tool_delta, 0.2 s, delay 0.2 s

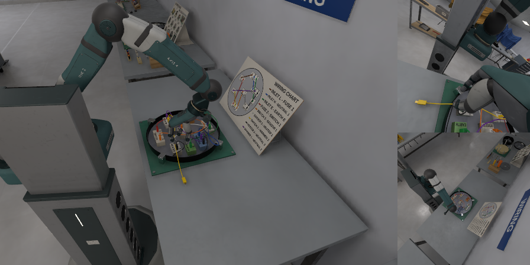R -72 614 676, 0 99 -12, -100 1 8, 14, tips 16 26 125, 15 67 125, 7 44 74. Base. Camera 766, 0 65 76, 100 0 0

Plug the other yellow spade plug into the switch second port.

R501500500500500500501t500500499i500500500m500500500 B500500448
